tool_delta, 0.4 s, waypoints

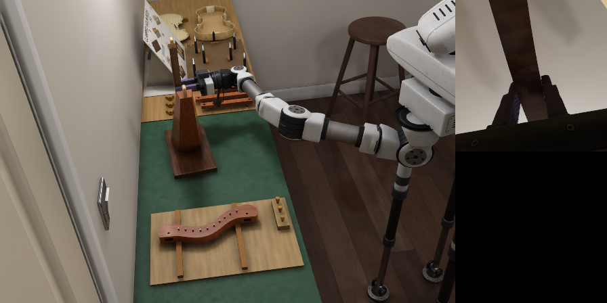R -240 949 1597, -98 0 -22, 22 -3 -98, 30. Camera 1166, -4 62 79, 100 7 0

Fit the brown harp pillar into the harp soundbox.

R502500500500500500522
